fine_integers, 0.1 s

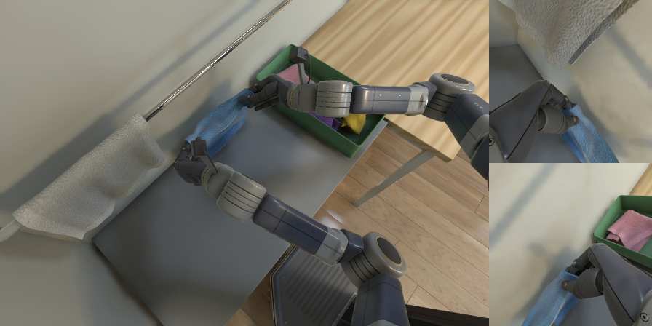R 612 -140 211, 63 64 -44, 53 -77 -37, 1, tips 15 36 126, 21 51 126, 3 51 126, -13 47 122, -28 49 110. L 613 42 212, 63 -64 -44, -53 -77 36, 0, tips 15 -39 125, 23 -52 126, 4 -51 127, -12 -47 122, -28 -49 110. Camera 315 171 775, 28 -28 -92, -74 -67 -3
61210,-14029,21093,-22091,-4174,-11524,80,1485,3550,12556,2150,5140,12596,348,5121,12612,-1253,4679,12183,-2799,4877,10954,61320,4215,21218,22101,-4225,11575,0,1514,-3868,12540,2291,-5215,12627,391,-5069,12667,-1234,-4739,12177,-2779,-4903,10968

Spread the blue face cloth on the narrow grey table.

59437,-13988,19334,-22463,-3882,-10789,0,1650,5819,11729,1989,3885,12135,428,4441,12277,-1253,4672,12184,-2791,4959,10954,59542,4207,19492,22529,-3922,10744,8,1695,-6066,11675,1985,-3971,12153,464,-4408,12323,-1234,-4733,12178,-2770,-4900,10968
